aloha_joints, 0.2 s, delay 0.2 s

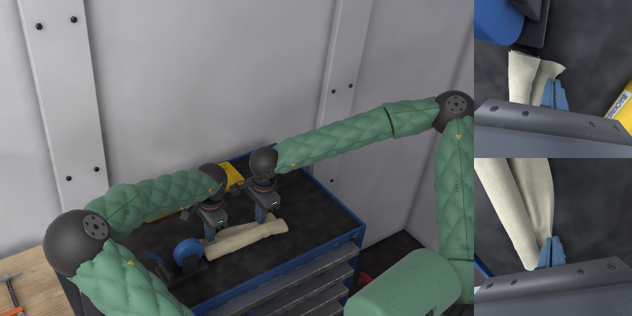R joints 131 33 -123 115 -62 70 157, 662 -81 13, -1 0 -100, 100 0 -1, 2. L joints 136 29 -130 114 -57 65 154, 671 81 13, 0 0 -100, 100 1 0, 2. Torso joints 497. Base. Camera -258 606 1148, 66 -42 -62, -51 -86 4
[2.369, 0.503, -2.271, 1.988, -0.993, 1.128, 2.684, 0.02, 2.282, 0.569, -2.150, 2.008, -1.075, 1.218, 2.742, 0.02, 0.497, 0.000, 0.000, 0.000]

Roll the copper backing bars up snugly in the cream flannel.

[2.387, 0.511, -2.263, 1.999, -0.983, 1.142, 2.686, 0.00, 2.299, 0.577, -2.141, 2.019, -1.065, 1.230, 2.746, 0.02, 0.497, 0.000, 0.000, 0.000]
